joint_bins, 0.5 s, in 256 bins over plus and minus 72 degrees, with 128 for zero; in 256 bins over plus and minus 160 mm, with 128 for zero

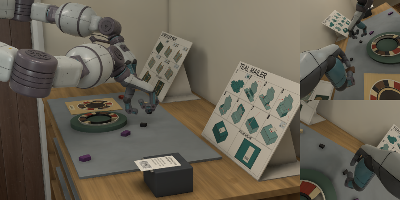R joints 80 24 -86 88 38 -67 66, 781 48 950, 1 1 -100, 99 12 1, 14, tips 24 34 133, 26 82 135, 9 55 92. L joints 89 58 -91 88 103 -47 -31, 740 314 1012, 0 1 -100, -61 79 1, 7, tips 25 -37 133, 27 -74 136, 9 -55 81. Torso joints 555. Base. Camera 610 -1756 1506, 11 96 -27, 99 -12 -2

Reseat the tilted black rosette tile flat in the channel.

124 117 133 122 118 93 171 31 128 128 128 128 128 128 128 128 128 128 128 128 128 128 128 128 0 128 128 128 128 128 128 128 128 128 127 128 128 128
